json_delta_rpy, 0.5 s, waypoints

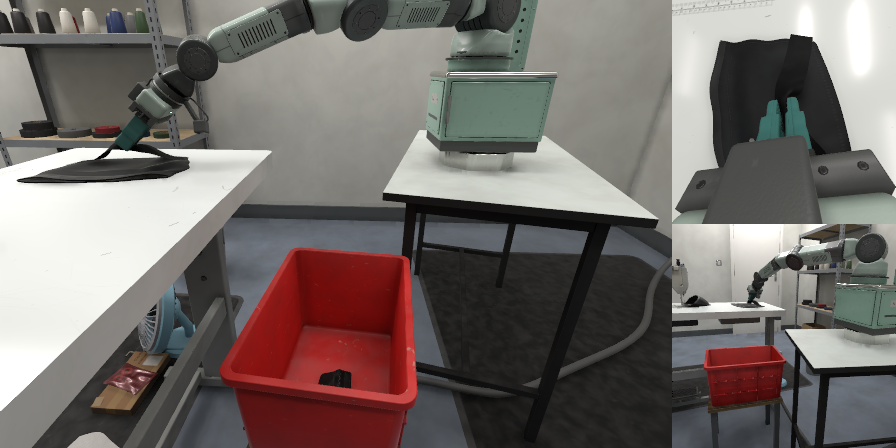R 322 -797 811, 12 -72 -68, -99 -16 0, 9. Camera 1005 -337 944, -91 -5 -40, -6 100 0

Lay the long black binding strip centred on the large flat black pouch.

{"arm": {"position": {"x": 42.4, "y": 16.3, "z": -9.5}, "rotation": {"roll": -1.3, "pitch": -0.1, "yaw": 1.7}, "grip": 0.05}}
